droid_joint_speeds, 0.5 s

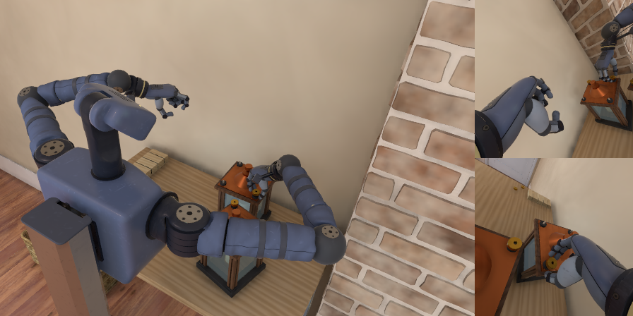R joints 87 67 -90 111 103 -51 -24, 491 -208 1076, 2 4 -100, 45 89 5, 33, tips 15 23 124, 24 71 125, 6 71 126, -10 41 65, -22 39 57. L joints 98 66 -72 128 83 -46 27, 479 115 1282, 33 -34 -88, -62 63 -47, 18, tips 17 -24 106, 17 -70 108, 6 -44 74, -10 -40 66, -21 -39 60. Torso joints 780. Base. Camera -450 -606 1994, 71 36 -61, 51 -86 7

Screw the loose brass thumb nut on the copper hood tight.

[-0.22, -0.57, 0.35, -0.84, 0.61, -1.25, -1.90, 0.65, 0.000, 0.000, 0.000, 0.000, 0.000, 0.000, 0.000, 0.000, 0.000, 0.000, -0.002, 0.003, 0.002, -0.001, 0.005, 0.00, 0.00, 0.00, 0.01, -0.01, 0.00, 0.01, 0.81, 0.000, 0.000, 0.000, 0.000, 0.000, 0.000, 0.000, 0.000, 0.000, 0.000, 0.000, 0.000, 0.000, 0.000, 0.000, 0.002, 0.000, 0.000, 0.000]
